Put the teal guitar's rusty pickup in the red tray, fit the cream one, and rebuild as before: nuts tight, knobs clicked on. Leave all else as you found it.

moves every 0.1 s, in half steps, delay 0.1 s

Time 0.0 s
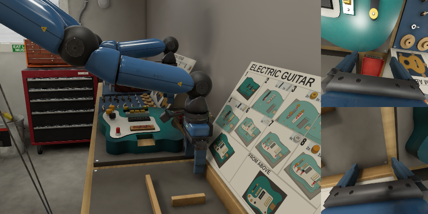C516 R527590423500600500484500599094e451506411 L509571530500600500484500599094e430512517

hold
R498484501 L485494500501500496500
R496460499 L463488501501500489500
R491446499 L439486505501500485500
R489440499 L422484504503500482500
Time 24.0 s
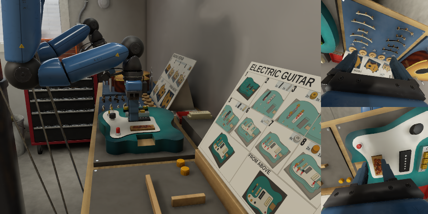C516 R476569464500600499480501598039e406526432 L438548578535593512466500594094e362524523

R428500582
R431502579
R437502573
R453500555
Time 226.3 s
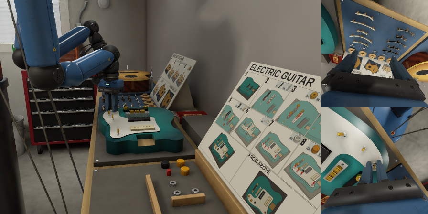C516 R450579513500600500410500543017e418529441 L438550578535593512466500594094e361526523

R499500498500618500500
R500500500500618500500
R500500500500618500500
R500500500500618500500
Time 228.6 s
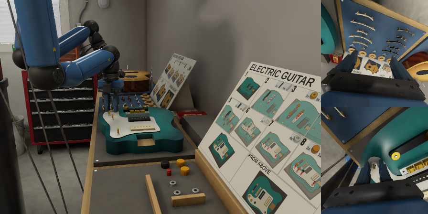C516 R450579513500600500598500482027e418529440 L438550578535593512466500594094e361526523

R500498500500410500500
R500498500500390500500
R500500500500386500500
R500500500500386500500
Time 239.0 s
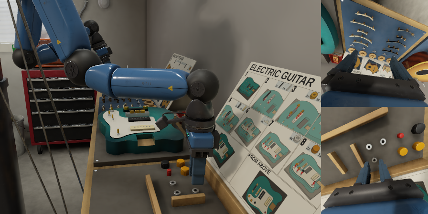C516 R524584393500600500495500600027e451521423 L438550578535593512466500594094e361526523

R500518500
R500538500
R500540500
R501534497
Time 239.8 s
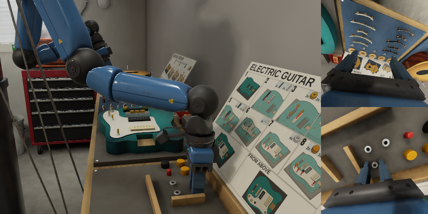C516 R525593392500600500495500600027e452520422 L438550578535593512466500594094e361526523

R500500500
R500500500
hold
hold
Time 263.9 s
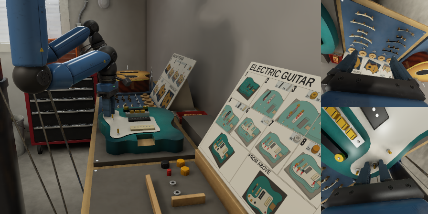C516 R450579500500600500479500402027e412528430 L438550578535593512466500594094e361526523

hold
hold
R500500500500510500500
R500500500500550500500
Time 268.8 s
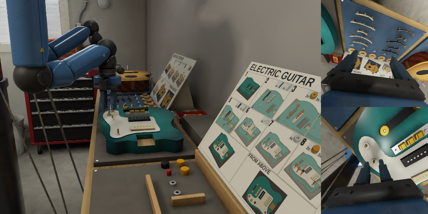C516 R451571499501600500597499475028e412528430 L438550578535593512466500594094e361526523

R545490425500458500500
R552496414499452498500
R553498411497454499500
R553500411497456499500
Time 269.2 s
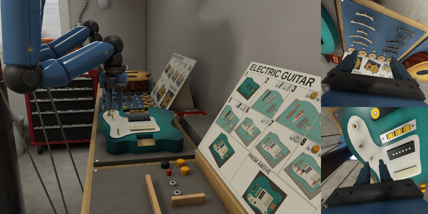C516 R460568484500600501600500503028e407528427 L438550578535593512466500594094e361526523

R556500413499456498500
R555500411499458498500
R555502411497458499500
R555502411497456499500
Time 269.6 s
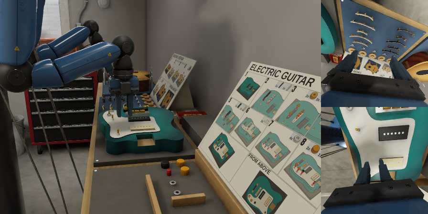C516 R472568465500600501594500535028e402527430 L438550578535593512466500594094e361526523

R555500411497456499500
R555500411497458499500
R555500411498458501500
R555500411498458501500
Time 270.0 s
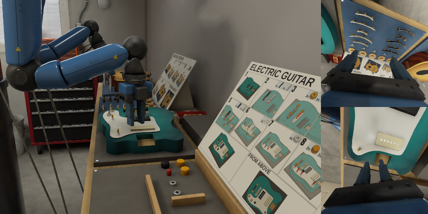C516 R483569445500600501578499563028e406528435 L438550578535593512466500594094e361526523

R557500410497458499500
R557500408497456499500
R555500411497456499500
R555506411499454498500
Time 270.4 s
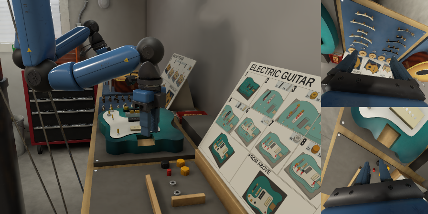C516 R495569425500600501553500585028e419529436 L438550578535593512466500594094e361526523

R554516413499448498500
R549534423497446499500
R541552437497450499500
R528558457498458501500
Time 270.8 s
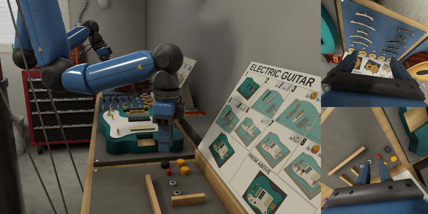C516 R507573407500600501518499598028e432527431 L438550578535593512466500594094e361526523

R514550479498470501500
R504534494497482499500
R502518499
R500506500499498498500
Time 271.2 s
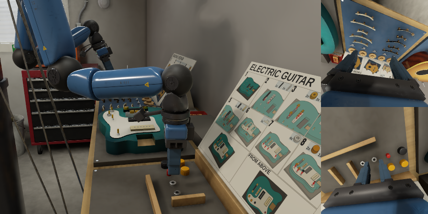C516 R510583401499600500494500600028e436526429 L438550578535593512466500594094e361526523

hold
hold
hold
hold
hold
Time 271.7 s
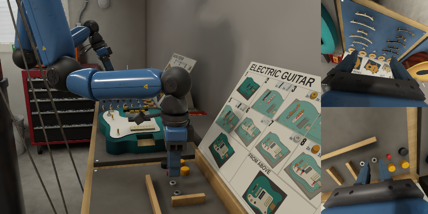C516 R511584401500600500493500600028e436526429 L438550578535593512466500594094e361526523

R500518500
R500538500
R499540498500498500500
R499532498
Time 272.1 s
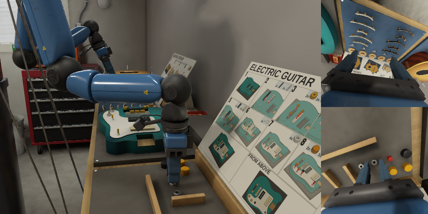C516 R510590401500600500493500600028e436526429 L438550578535593512466500594094e361526523

R500520500
R500506500
R500498500500500500500
R500498500500500500481
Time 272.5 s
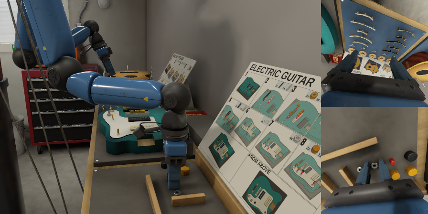C516 R511593401500600500492500600028e436526429 L438550578535593512466500594094e361526523

hold
hold
hold
hold
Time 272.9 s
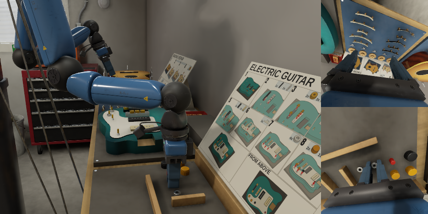C516 R511593401500600500492500600017e436526429 L438550578535593512466500594094e361526523

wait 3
R500476500
R500448500500494500500
R497424505500456500500
R491410511501418502500
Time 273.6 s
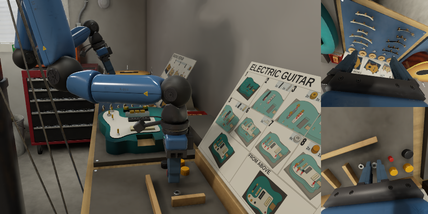C516 R511588401500600500490500600017e436526429 L438550578535593512466500594094e361526523

R481414527501400502500
R470432545501394502500
R460456565501392502500
R450476581501394502500
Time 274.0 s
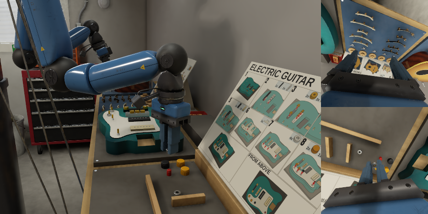C516 R507570406500600500428500570017e432527431 L438550578535593512466500594094e361526523

R443490590500398500500
R440498593502402499500
R440500593503404501500
R440502595501402502500
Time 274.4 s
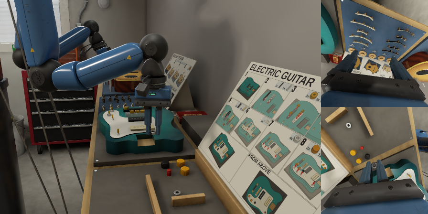C516 R495566425500600499400500499017e418529436 L438550578535593512466500594094e361526523

R440502595500402500500
R441502592503404501500
R441502592503404501500
R440502595503402501500
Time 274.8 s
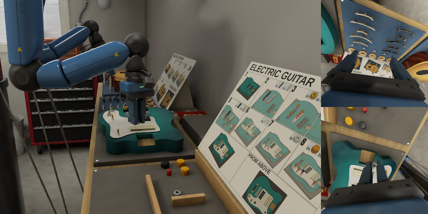C516 R482566446500600499426499432017e405528435 L438550578535593512466500594094e361526523

R440500595503402501500
R442500594503404501500
R442502594503404501500
R441502592501406502500
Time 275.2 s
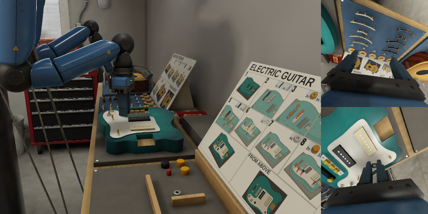C516 R469566466501600499491499400017e402527428 L438550578535593512466500594094e361526523

R445502585501412502500
R454500572503424501500
R469500548503452501500
R485502524501476502500
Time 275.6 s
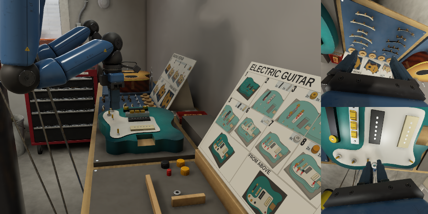C516 R458566484501600499554499416017e407528426 L438550578535593512466500594094e361526523

R495502510501490502500
hold
hold
hold
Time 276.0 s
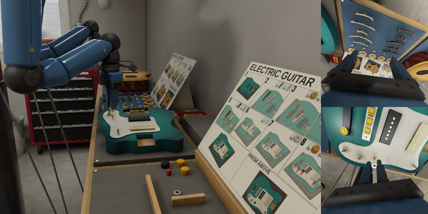C516 R456567488500600500563500422017e408528427 L438550578535593512466500594094e361526523

R498500501
hold
hold
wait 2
R500524500
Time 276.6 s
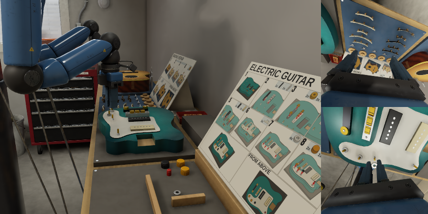C516 R455567488500600500563500422017e408528426 L438550578535593512466500594094e361526523

R500546500
R500540500
R500524500
R500516500
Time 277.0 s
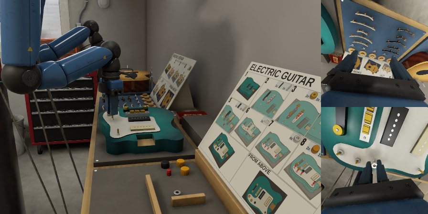C516 R456574488500600500563500422017e407528425 L438550578535593512466500594094e361526523

R500516500
R500516500
R500516500500506500500
R500510500500548500500
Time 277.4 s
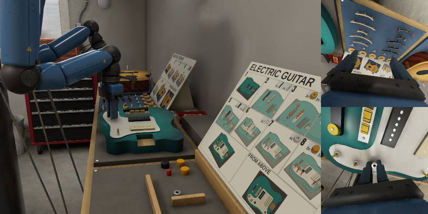C516 R455578488500600500563500422017e407527425 L438550578535593512466500594094e361526523

R500502500500594500500
R500502500500614500500
R500502500500618500500
R500502500500618500500
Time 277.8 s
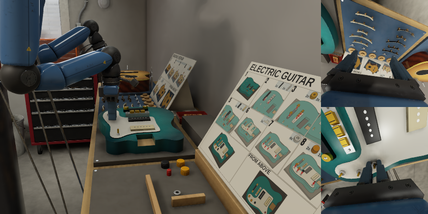C516 R456578488500600500499500400017e407527425 L438550578535593512466500594094e361525523

R500502500500618500500
R500502500500620500500
R500502500500620500500
R500502500498618501500
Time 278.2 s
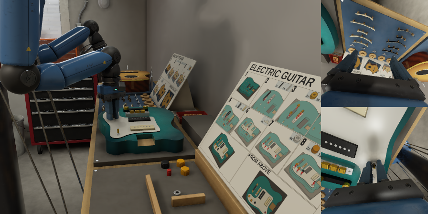C516 R456579488500600500421500439017e407527425 L438550578535593512466500594094e361526523

R500502500498618501500
R500502500500618500500
R500502500500618500500
R500502500500620500500
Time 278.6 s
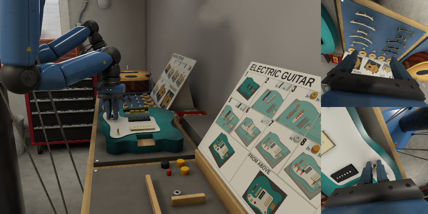C516 R456579488500600500403500523017e407527425 L438550578535593512466500594094e361526523

R500502500500620500500
R500502500500618500500
R500502500500618500500
R500502500500618500500
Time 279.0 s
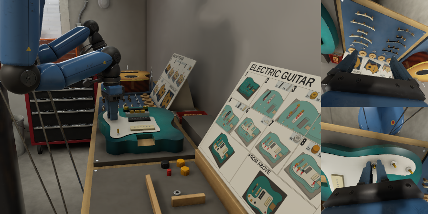C516 R456579488500600500457500590017e407527425 L438550578535593512466500594094e361526523

R500502500500620500500
R500502500500620500500
R500502500500618500500
R500502500500618500500
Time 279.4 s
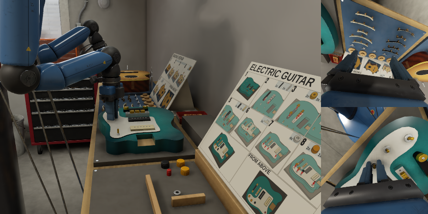C516 R456579488500600500544500590017e407527425 L438550578535593512466500594094e361526523

R500502500500618500500
R500502500500618500500
R500502500500618500500
R500502500500620500500
